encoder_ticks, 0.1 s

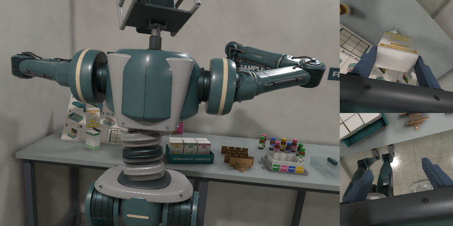R joints 127 73 -102 127 -66 103 -125, 320 -290 343, -1 0 -100, 0 -100 0, 90. L joints 98 74 -97 111 93 -90 -116, 406 356 220, 0 -1 -100, -46 89 -1, 66. Torso joints 489. Base. Camera -714 -114 482, 97 7 -21, 9 -99 7
3497,2875,889,3488,1293,3216,631,90,3162,2887,948,3307,3106,1024,727,66,489,0,0,2048

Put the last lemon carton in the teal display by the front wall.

3497,2876,889,3488,1293,3216,630,90,3143,2797,966,3343,3113,1031,830,64,489,0,0,2048
